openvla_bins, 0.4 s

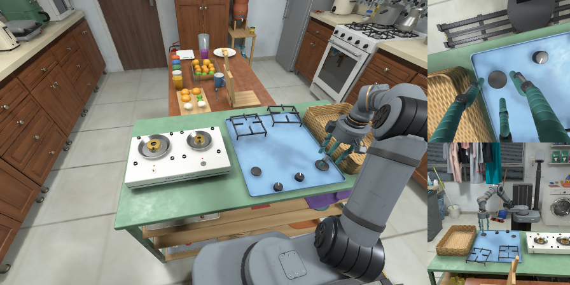R 480 68 760, -1 68 73, -76 47 -44, 71. Base. Head -10 47. Camera 668, 0 -68 -73

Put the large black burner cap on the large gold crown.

130 135 134 128 128 128 141 128 128 128 128 128
